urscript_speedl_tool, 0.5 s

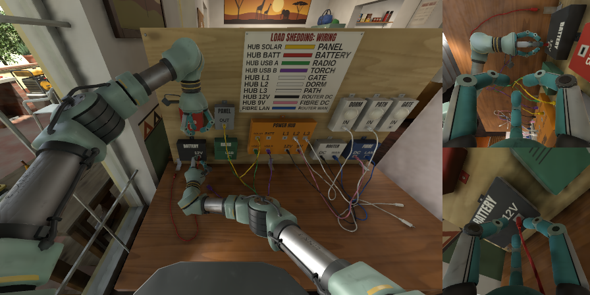R -121 507 569, -2 1 100, 16 99 0, 30, tips 0 -24 147, 20 11 146, -19 11 146. L -92 280 478, 1 100 0, -50 0 86, 25, tips 0 21 132, 18 -10 133, -18 -10 132. Base. Head 0 36. Camera 608, 0 59 81, 100 0 0

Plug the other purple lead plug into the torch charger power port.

speedl(in_tool([0.130, -0.089, -0.115, 0.03, -0.12, 0.00]), a=5) # right
rq_move(198) # right
set_thumb([0.000, 0.002, 0.000]) # right
set_index([-0.004, -0.003, 0.000]) # right
set_middle([0.003, 0.000, -0.001]) # right
speedl(in_tool([0.000, -0.001, 0.000, 0.00, 0.00, 0.00]), a=5) # left
rq_move(209) # left
set_thumb([0.000, 0.000, 0.000]) # left
set_index([0.000, 0.000, 0.000]) # left
set_middle([0.000, 0.000, 0.000]) # left
set_base([0.000, 0.000, 0.000])
set_head([0.00, 0.00])
